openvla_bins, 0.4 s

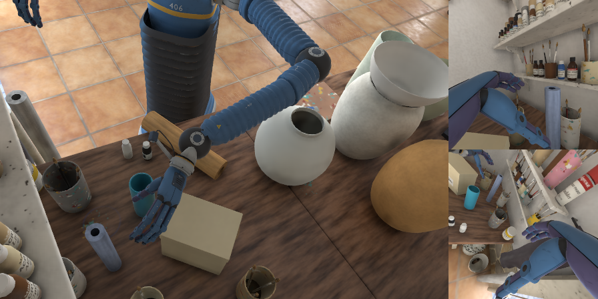R -494 -400 881, -14 55 82, -22 80 -57, 116, tips 15 -27 139, 23 111 142, 6 111 142, -11 111 137. L -217 164 768, -73 66 17, -25 -49 84, 116, tips 15 27 139, 23 -111 142, 6 -111 142, -10 -112 137. Camera 1780, 14 -55 -82

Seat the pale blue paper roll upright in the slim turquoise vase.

128 129 128 128 128 128 255 128 128 128 128 128 128 128 128 128 128 128 128 112 142 135 123 135 141 255 128 128 128 128 128 128 128 128 128 128 128 128
